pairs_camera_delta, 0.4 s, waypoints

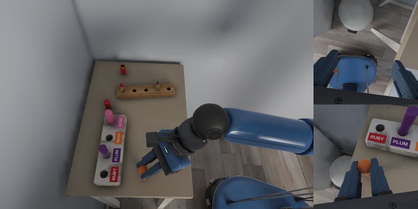R -31 170 520, -64 60 48, -41 -79 45, 20. L 65 309 381, -13 45 88, -7 -89 44, 94. Camera 612, 5 -51 -86

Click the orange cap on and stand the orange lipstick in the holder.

R: position x=-1 y=+4 z=+6 grip=-20 | L: position x=+0 y=+0 z=+0
